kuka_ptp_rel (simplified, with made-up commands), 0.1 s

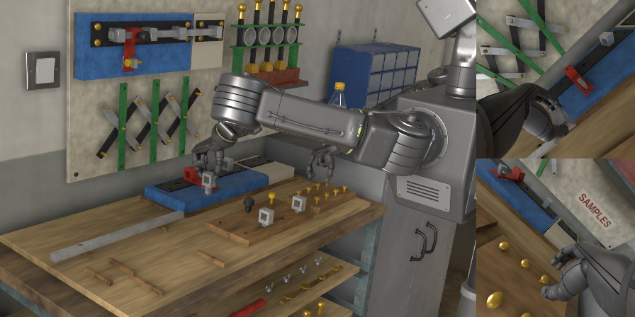R joints 101 58 -123 127 37 -60 89, 480 -204 73, 3 0 -100, 100 0 3, 38, tips 13 14 105, 20 65 105, 6 64 105, -8 34 56, -18 33 50. L joints 105 41 -118 103 60 -55 76, 585 160 124, 0 0 -100, -100 0 0, 26, tips 13 -18 105, 20 -56 105, 5 -56 106, -9 -36 47, -18 -35 43. Torso joints 703. Base. Camera -391 1265 636, 60 -74 -30, -76 -64 9

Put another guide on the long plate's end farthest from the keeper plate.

R: GRIP(37.9)
L: PTP_REL {A1 -1.69, A2 -3.47, A3 1.24, A4 -7.51, A5 3.05, A6 1.18, A7 -4.62}
L: GRIP(10.6)
